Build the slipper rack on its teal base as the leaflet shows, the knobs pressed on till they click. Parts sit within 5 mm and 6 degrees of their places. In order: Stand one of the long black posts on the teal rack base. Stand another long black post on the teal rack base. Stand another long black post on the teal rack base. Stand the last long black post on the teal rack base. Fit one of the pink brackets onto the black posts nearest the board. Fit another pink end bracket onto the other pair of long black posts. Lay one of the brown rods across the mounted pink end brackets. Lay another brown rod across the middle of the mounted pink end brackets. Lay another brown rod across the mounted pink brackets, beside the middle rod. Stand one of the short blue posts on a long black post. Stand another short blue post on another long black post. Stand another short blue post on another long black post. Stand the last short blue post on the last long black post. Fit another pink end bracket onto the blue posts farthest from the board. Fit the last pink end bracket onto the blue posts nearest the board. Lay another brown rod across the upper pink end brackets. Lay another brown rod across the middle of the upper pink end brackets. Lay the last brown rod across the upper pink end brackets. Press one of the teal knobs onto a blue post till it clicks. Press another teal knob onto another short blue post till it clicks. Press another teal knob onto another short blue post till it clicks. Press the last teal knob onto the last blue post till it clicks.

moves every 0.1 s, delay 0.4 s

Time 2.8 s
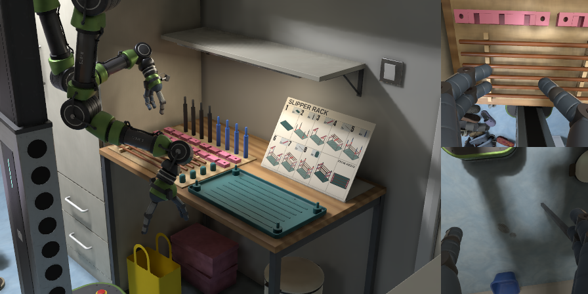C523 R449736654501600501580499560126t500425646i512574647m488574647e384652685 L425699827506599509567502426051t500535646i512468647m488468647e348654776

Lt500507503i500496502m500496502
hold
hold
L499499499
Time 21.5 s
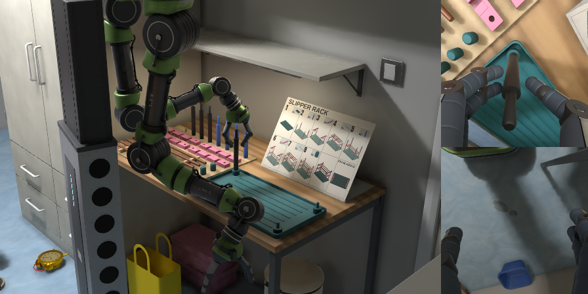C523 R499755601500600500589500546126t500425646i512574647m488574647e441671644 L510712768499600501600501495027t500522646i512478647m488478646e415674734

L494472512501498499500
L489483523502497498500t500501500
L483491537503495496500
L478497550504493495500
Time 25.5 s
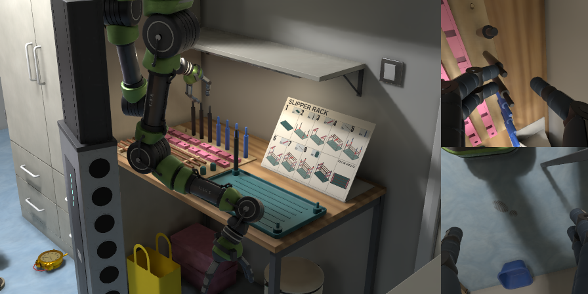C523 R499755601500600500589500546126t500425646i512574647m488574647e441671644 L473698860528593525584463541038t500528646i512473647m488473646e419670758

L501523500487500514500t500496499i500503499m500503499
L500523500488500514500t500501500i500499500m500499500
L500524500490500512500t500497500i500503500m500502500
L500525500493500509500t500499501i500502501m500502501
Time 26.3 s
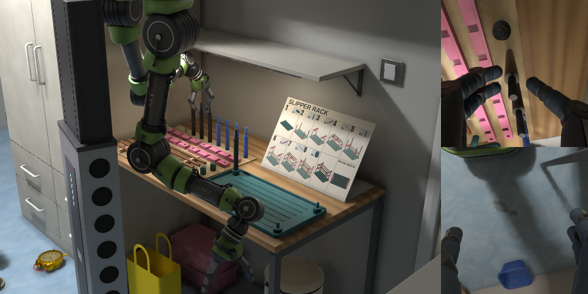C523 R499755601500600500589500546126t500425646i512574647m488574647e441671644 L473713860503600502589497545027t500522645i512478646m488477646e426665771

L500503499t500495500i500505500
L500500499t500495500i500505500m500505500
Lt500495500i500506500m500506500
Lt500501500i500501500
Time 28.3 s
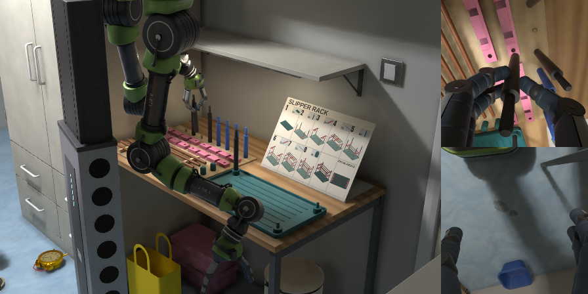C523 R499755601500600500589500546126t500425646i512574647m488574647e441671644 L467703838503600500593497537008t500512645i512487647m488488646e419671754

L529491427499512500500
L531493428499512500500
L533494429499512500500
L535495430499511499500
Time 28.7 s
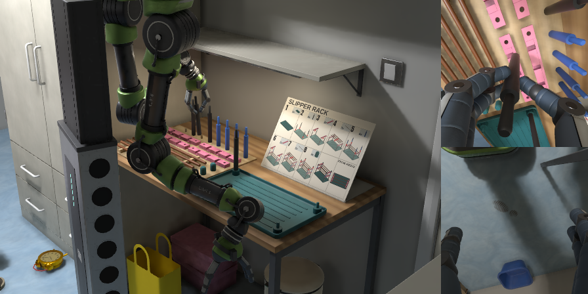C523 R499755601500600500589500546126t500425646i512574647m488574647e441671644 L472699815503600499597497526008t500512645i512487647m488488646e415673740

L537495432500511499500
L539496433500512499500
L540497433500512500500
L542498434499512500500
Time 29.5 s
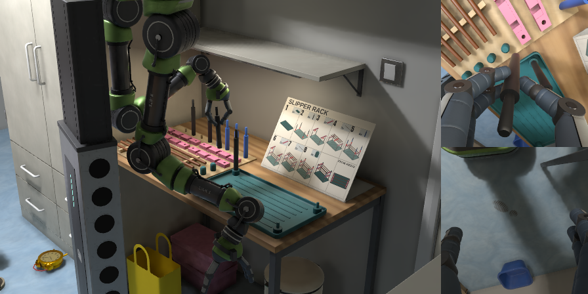C523 R499755601500600500589500546126t500425646i512574647m488574647e441671644 L495696773502600499600498501008t500512645i512487647m488488646e409674731

L549502440500511499500
L550502441500511499500
L551503442500512500500
L553504443500512500500
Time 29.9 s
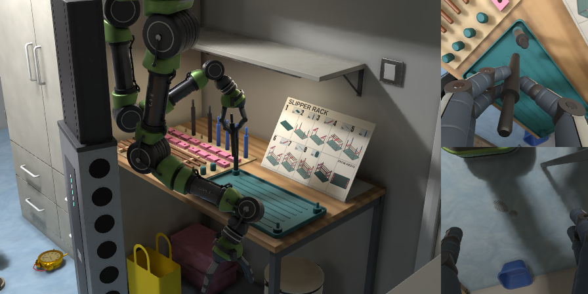C523 R499755601500600500589500546126t500425646i512574647m488574647e441671644 L510696753502600499599498488008t500512645i512487647m488488646e415674734

L554505444500512500500
L555506446500512500500
L555506447500512499500
L556507448500511499500
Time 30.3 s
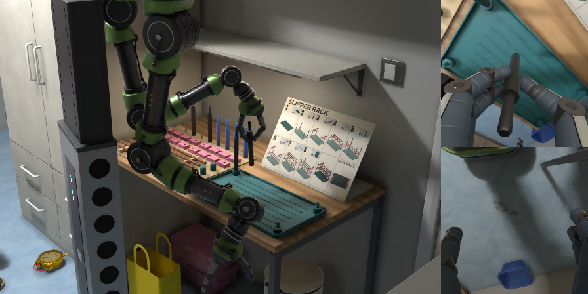C523 R499755601500600500589500546126t500425646i512574647m488574647e441671644 L526697735501600499597499476008t500512645i512487647m488488646e428672734

L557508450499511499500
L558509451499511500500
L558509453500512500500
L556509456500511500500
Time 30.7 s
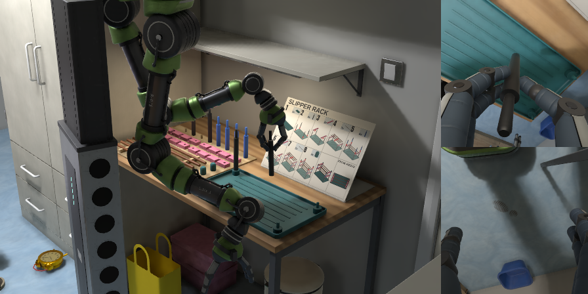C523 R499755601500600500589500546126t500425646i512574647m488574647e441671644 L543700719501600500593499464008t500512645i512487647m488488646e444668730

L551509461500510500500
L541507470500508499500
L530505479
L518502488500503499500
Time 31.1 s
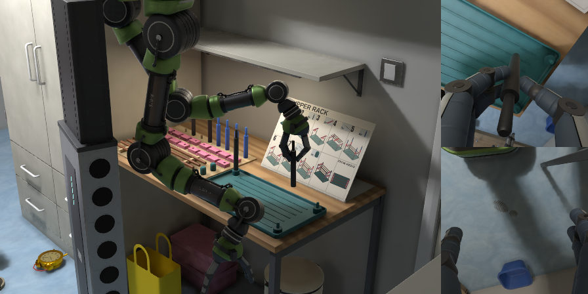C523 R499755601500600500589500546126t500425646i512574647m488574647e441671644 L562703704500600500588500453008t500512645i512487647m488488646e462659725

hold
Lt500488496i500513495m500510496
Lt500491497i500511496m500509497
L499499501499500499500
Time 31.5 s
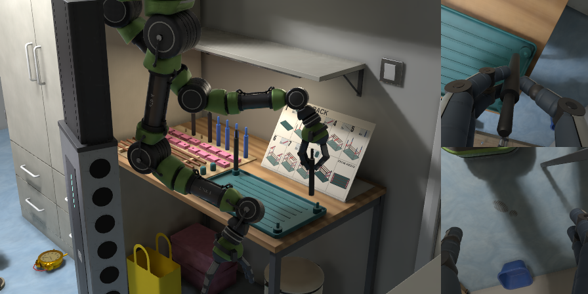C523 R500755601500600500589500546126t500425646i512574647m488574647e441671644 L573705695500600500585500447008t500512645i512487647m488488646e473650721

Lt500490496
Lm500508497
hold
hold
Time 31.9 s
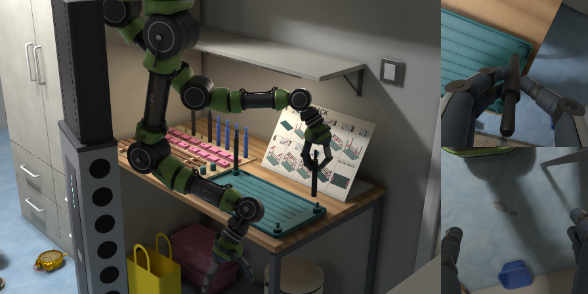C523 R499755601500600500589500546126t500425646i512574647m488574647e441671644 L574705695500600500584500446009t500513645i512487647m488488647e474649721

hold
L498499501
L498499502
hold
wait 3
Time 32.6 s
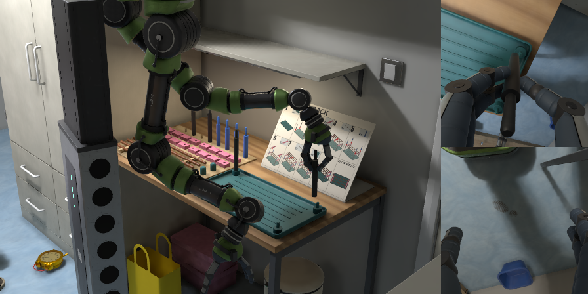C523 R499755601500600500589500546126t500425646i512574647m488574647e441671644 L574705695500600499584499446009t500513645i512487647m488488647e474649721

L505503495501501502500
L511507491502501503500
L513510489502501503500
L509512492t500489495i500511495m500509496
L504514496501500501500t500487495i500513495m500510496
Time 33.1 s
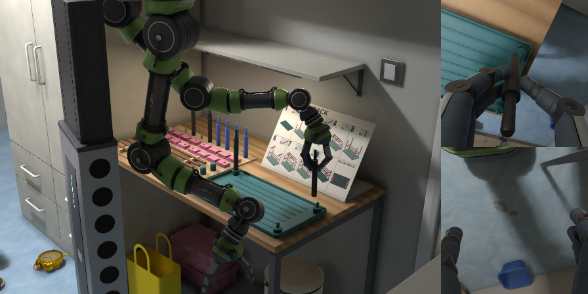C523 R499755601500600500589500546126t500425646i512574647m488574647e441671644 L574705695500600499584499446009t500513645i512487647m488488647e474649721

L500516498t500490496i500511495m500508496
L499516500
L498516500
L498512500m500508497
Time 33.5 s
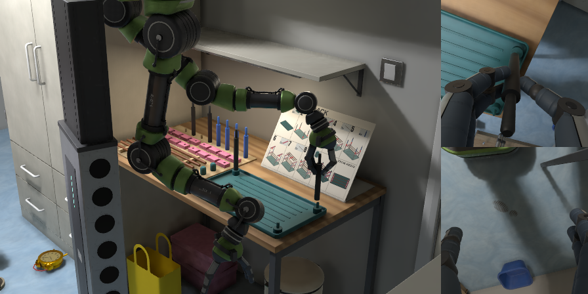C523 R500755601500600500589500546126t500425646i512574647m488574647e441671644 L578709692497600501584503445008t500513645i512487647m488488647e481642718

hold
L499502501
hold
hold
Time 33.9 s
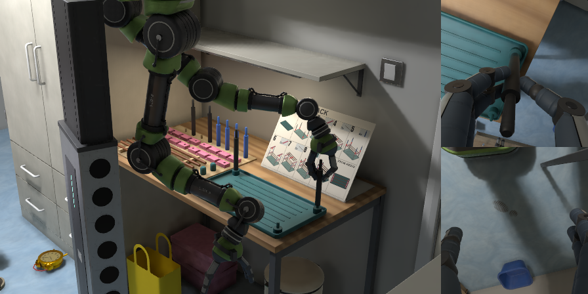C523 R499755601500600500589500546126t500425646i512574647m488574647e441671644 L578714692497600501584504446009t500513645i512487647m488488646e482640718

hold
Lt500492497i500508497m500506498
Lt500497499i500503499m500502499
Lt500501500i500499500m500499500
Lt500502500i500498500m500498500
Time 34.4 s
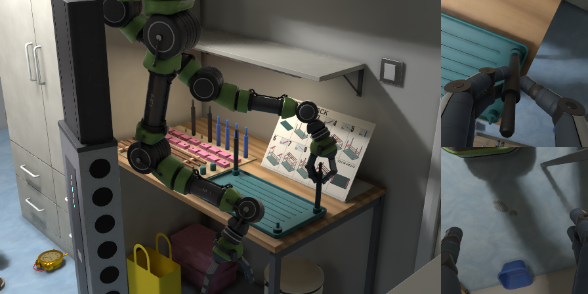C523 R499755601500600500589500546126t500425646i512574647m488574647e441671644 L578715692497600501584503446009t500513645i512487647m488488646e482640718

Lt500503500i500497500m500497500
Lt500504500i500496500m500496500
Lt500508500i500492500m500492500
Li500494500
Lm500496500
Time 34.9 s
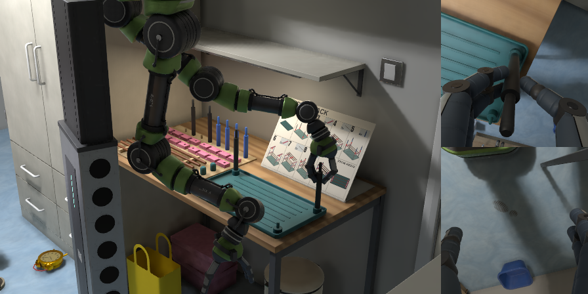C523 R499755601500600500589500546126t500425646i512574647m488574647e441671644 L578715692497600501584503446013t500515645i512484647m488485647e482640718

Li500499500
hold
hold
L499488500t500501500i500499500m500498500
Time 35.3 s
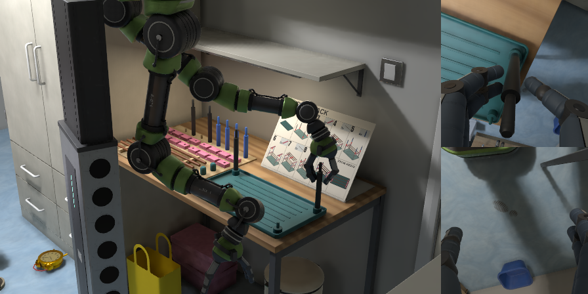C523 R499755601500600500589500546126t500425646i512574647m488574647e441671644 L578715692497600502584503446028t500523645i512478647m488478647e482640718

L499476500t500503500i500497500m500496500
L500460500t500503500
L499451500t500504500i500496500m500496500
L498450502
L497455505500499500500
L493466513501498499500
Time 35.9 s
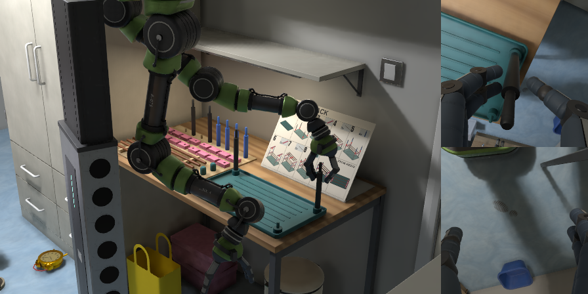C523 R500755601500600500589500546126t500425646i512574647m488574647e441671644 L578711692497600502584503446032t500525645i512476647m488476647e481641718

L488476523501496499500
L480484537501493498500
L474488549502491497500
L468491559502489496500
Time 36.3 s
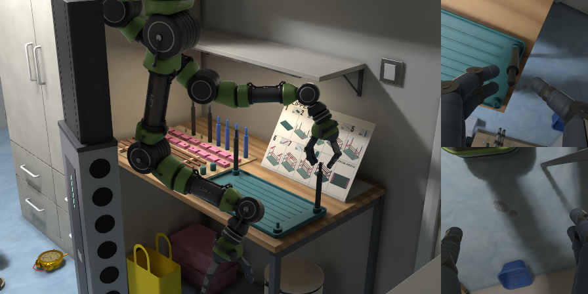C523 R499755601500600500589500546126t500425646i512574647m488574647e441671644 L578697693497600501584503446038t500528645i512473647m488473647e480643719

L464492564503488496500
L461494566503487495500
L460496566503487495500
L459497566503487495500
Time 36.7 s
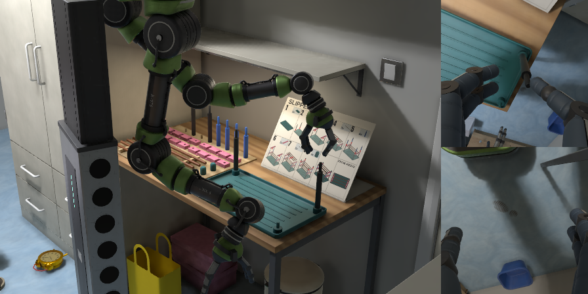C523 R500755601500600500589500546126t500425646i512574647m488574647e441671644 L573692704500600503588501452038t500528645i512473647m488473647e472652724

L458499566503488496500
L458500565503488496500
L457502565503488495500
L457502564502488495500
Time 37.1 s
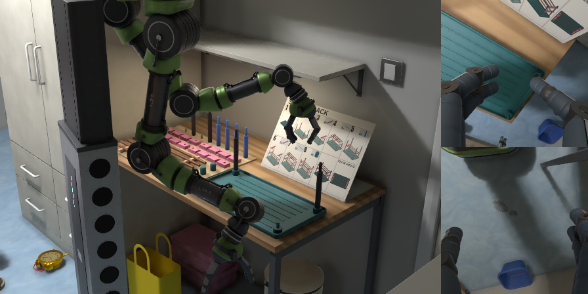C523 R499755601500600500589500546126t500425646i512574647m488574647e441671644 L562690724505600506593497464038t500528645i512473647m488473647e458661731

L456503564502487495500
L456503563502487495500
L456503563502487495500
L456503563503488495500
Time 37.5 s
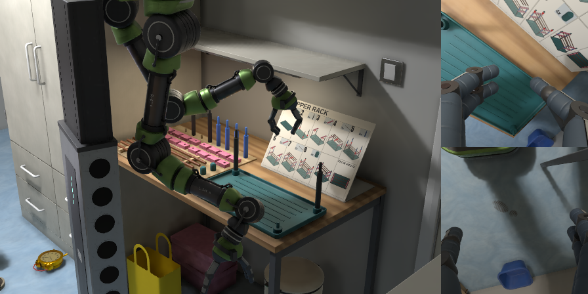C523 R499755601500600500589500546126t500425646i512574647m488574647e441671644 L549690744509599509597493477038t500528645i512473647m488473647e445668736

L456503564502488495500
L456503564502488494500
L456503564502488494500
L456502563502488494500
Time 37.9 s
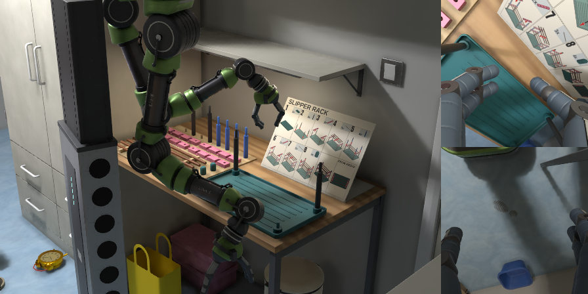C523 R499755601500600500589500546126t500425646i512574647m488574647e441671644 L536691764513598512599488490038t500528645i512473647m488473647e432671739

L456503563502487494500
L457502563502487494500
L457503564501488494500
L458503564501488494500
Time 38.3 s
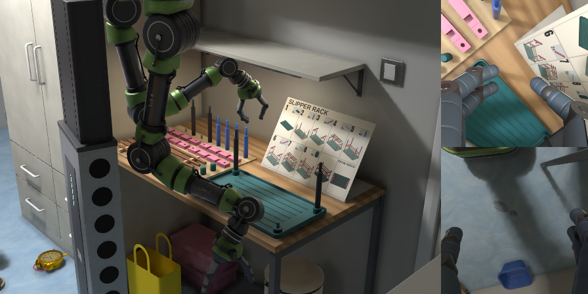C523 R499755601500600500589500546126t500425646i512574647m488574647e441671644 L522693784518597516598482502038t500528645i512473647m488473647e423673739

L458504564501488494500
L459504565501488494500
L459504565501488494500
L460505565501488493500
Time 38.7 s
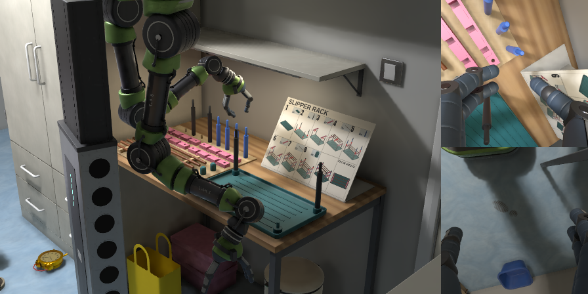C523 R499755601500600500589500546126t500425646i512574647m488574647e441671644 L509693804522596519596475515038t500528645i512473647m488473647e418673738

L460505564501489493500
L463505561501490494500
L466504556501491495500
L473504545500492496500
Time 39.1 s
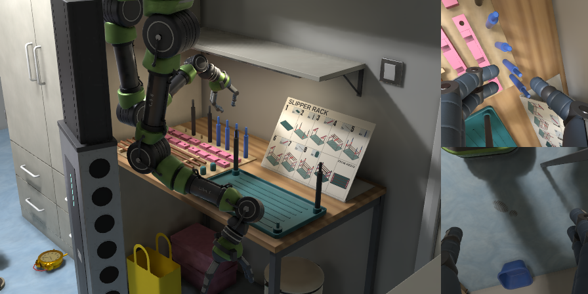C523 R499755601500600500589500546126t500425646i512574647m488574647e441671644 L497695824526594523591469527038t500528645i512473647m488473647e418673741

L480503533500494497500
L488502519500496498500
L493500509
hold
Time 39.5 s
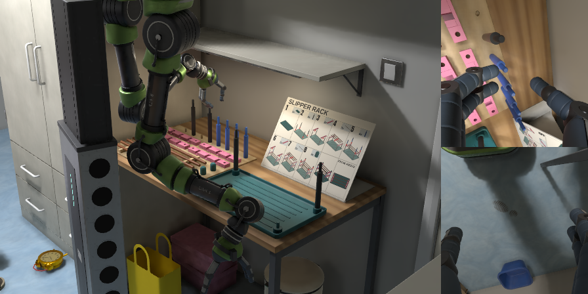C523 R499755601500600500589500546126t500425646i512574647m488574647e441671644 L486697843529592526585463536038t500528645i512473647m488473647e418672748

hold
hold
hold
hold
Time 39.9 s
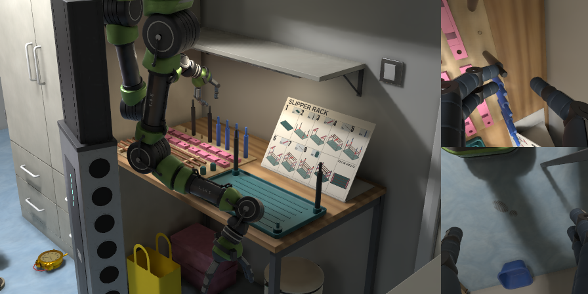C523 R499755601500600500589500546126t500425646i512574647m488574647e441671644 L482698850530592527583461540038t500528645i512473647m488473647e419672750

L500499499
L500499498
hold
L500499498
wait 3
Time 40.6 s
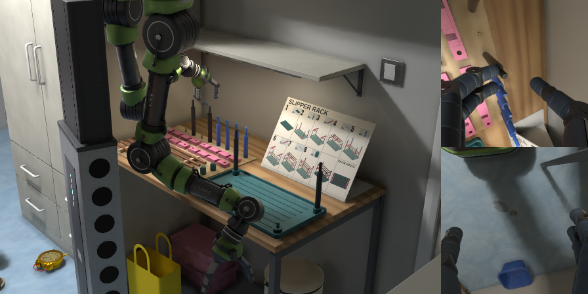C523 R499755601500600500589500546126t500425646i512574647m488574647e441671644 L482697850530591527583461540038t500528645i512473647m488473647e419672750

L500504499498500502500t500499500i500501500m500501500
L500509499495500506500
L500515500492500509500t500495499i500505499m500504499
L501520500489500512500t500498500i500502500m500502500
L501523501488500513500t500495499i500505499m500504499
L501524500487500514500t500500501i500501500m500501500
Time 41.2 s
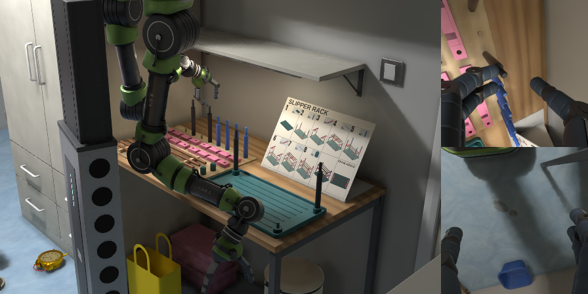C523 R499755601500600500589500546126t500425646i512574647m488574647e441671644 L482698850529592526583462540038t500528645i512473647m488473647e419672751

L500523500488500514500
L501522500488500514500t500501500m500499500
L500523500490500512500t500499500m500501501
L500525500492500509500t500495500i500504500m500503501
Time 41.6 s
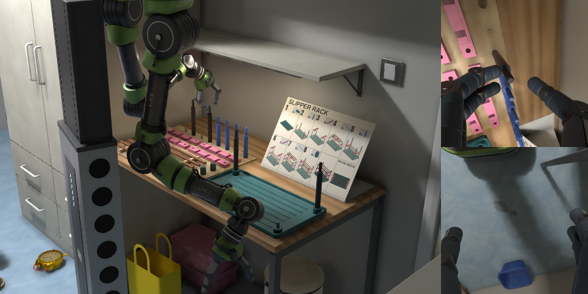C523 R499755601500600500589500546126t500425646i512574647m488574647e441671644 L483705850518597515587477544030t500524645i512477647m488476646e423670757

L500525499i500505500m500504500
L500523499t500495500i500505500m500505500
L499516499t500495500i500505500m500506500
L499509499t500495500i500505500m500505500
